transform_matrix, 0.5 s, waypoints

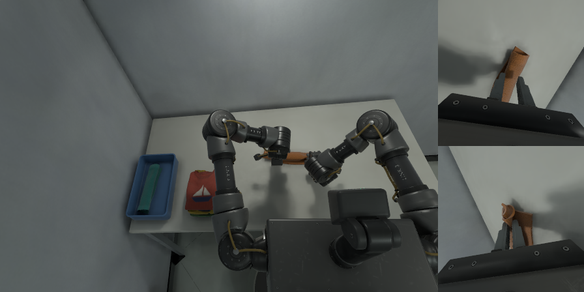R 545 -59 30, 78 7 -63, -63 0 -78, 8. L 539 104 66, 42 -3 -91, 91 0 42, 25. Base. Camera -62 203 1074, 55 14 -83, 5 -99 -14
right matrix: 0.055 -0.629 0.775 0.545 -0.998 -0.003 0.068 -0.059 -0.040 -0.777 -0.628 0.030; gripper: 0.008
left matrix: 0.010 0.907 0.420 0.539 1.000 0.001 -0.027 0.104 -0.025 0.421 -0.907 0.066; gripper: 0.025
base: 0.000 0.000 0.000

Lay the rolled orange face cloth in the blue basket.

right matrix: 0.055 -0.628 0.776 0.545 -0.998 -0.004 0.068 -0.059 -0.040 -0.778 -0.627 0.029; gripper: 0.004
left matrix: 0.002 0.996 0.094 0.562 1.000 -0.001 -0.009 0.107 -0.008 0.094 -0.995 0.071; gripper: 0.028
